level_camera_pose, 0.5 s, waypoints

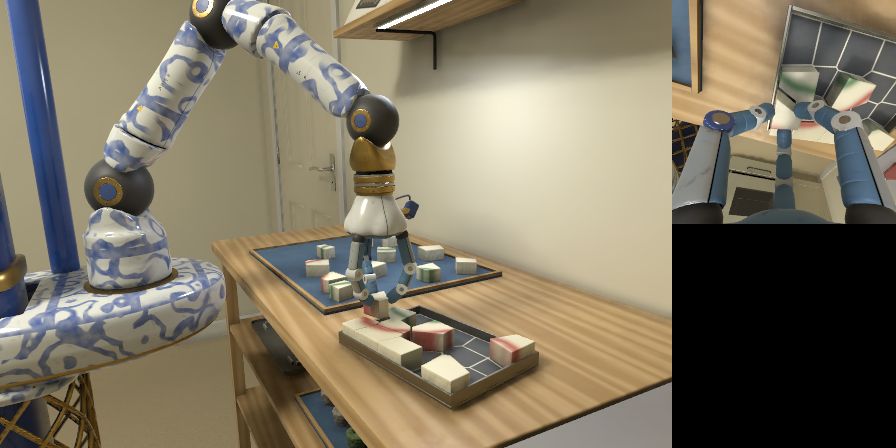R 51 241 670, -1 100 -4, 29 -3 -96, 25, tips 0 -20 146, 18 11 147, -18 10 146. Base. Camera 310, -1 19 98, 100 4 0
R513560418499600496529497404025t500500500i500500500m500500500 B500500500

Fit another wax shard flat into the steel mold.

R513562418500600497529497404010t500505498i491496497m507497497
